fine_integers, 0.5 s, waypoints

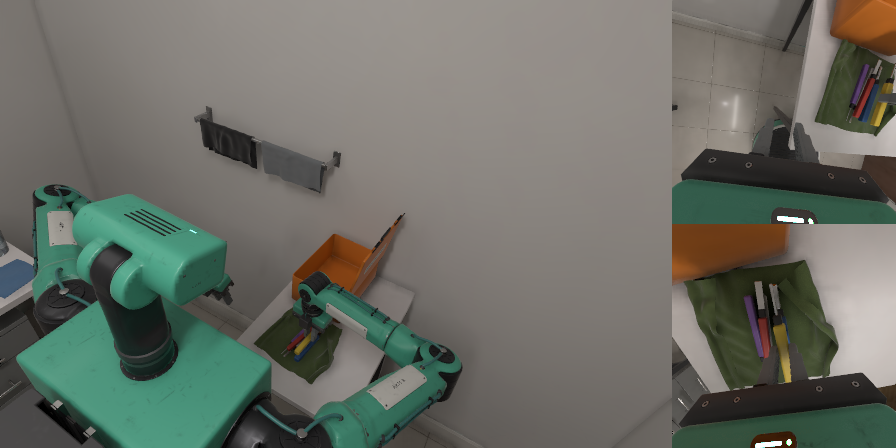R 519 -27 60, 1 0 -100, -7 -100 0, 15. L 435 233 136, 25 -14 -96, 0 -99 14, 29. Base. Camera -138 -368 1063, 72 33 -61, 49 -87 10
51896,-2690,6049,-31370,1103,-117,1508,43527,23290,13564,29775,313,3795,2896,0,0,0

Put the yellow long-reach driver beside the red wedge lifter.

51916,-2725,4463,-31382,1226,-94,959,43562,23314,13492,29775,313,3795,2896,4,-12,3
